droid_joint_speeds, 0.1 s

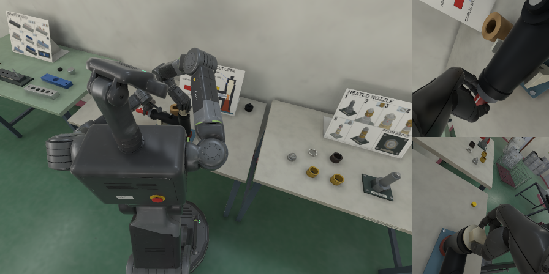R joints 115 -5 -141 72 133 -92 173, 451 -93 229, 0 0 -100, -53 -84 0, 20, tips 15 22 124, 15 69 126, 7 45 63, -10 43 56, -22 41 51. L joints 47 21 -54 89 18 -87 15, 539 147 112, -1 45 -89, -91 36 20, 23, tips 15 -27 124, 21 -65 126, 4 -66 125, -13 -61 121, -27 -62 110. Torso joints 382. Base. Camera -331 -190 996, 61 -2 -79, 0 -100 3

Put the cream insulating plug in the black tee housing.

[0.02, 0.00, 0.02, 0.03, -0.03, 0.03, 0.03, 0.78, -0.002, -0.011, 0.001, -0.003, 0.010, 0.002, 0.000, 0.000, 0.000, 0.000, 0.000, 0.000, 0.000, 0.000, 0.000, 0.00, 0.00, 0.00, 0.00, 0.00, 0.00, 0.00, 0.91, -0.013, 0.003, 0.001, 0.000, 0.000, 0.000, 0.000, 0.000, 0.000, 0.000, 0.000, 0.000, 0.000, 0.000, 0.000, 0.000, 0.000, 0.000, 0.00]
